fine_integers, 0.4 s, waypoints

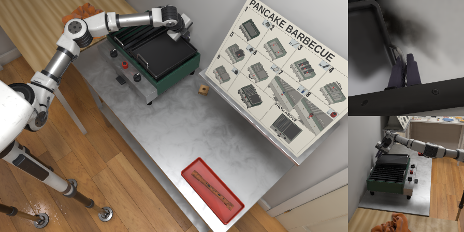R 966 -211 186, 52 -6 -85, 82 -25 52, 5. Base. Camera 158 -706 1133, 39 27 -88, 58 -82 0
96612,-21070,18590,21520,16429,5544,544,0,0,0

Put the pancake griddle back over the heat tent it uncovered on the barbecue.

96825,-21682,17534,21668,16556,5355,8,-2,-1,-1
